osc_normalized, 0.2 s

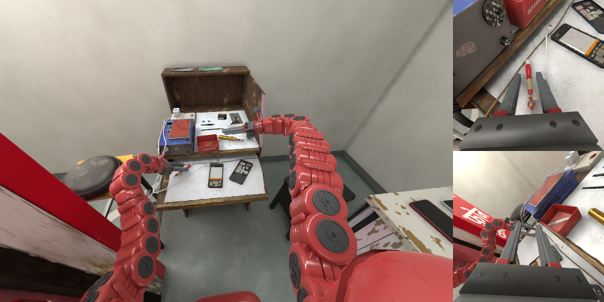R 761 -72 211, 21 95 -25, 58 -32 -75, 31. L 726 158 22, 46 -57 -68, -78 -63 1, 33. Camera 168 -9 635, 73 -8 -68, -11 -99 0

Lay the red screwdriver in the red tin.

[0.000, 0.000, 0.000, 0.000, 0.000, 0.000, 0.23, 0.004, 0.001, -0.018, 0.000, 0.000, 0.000, 0.18]
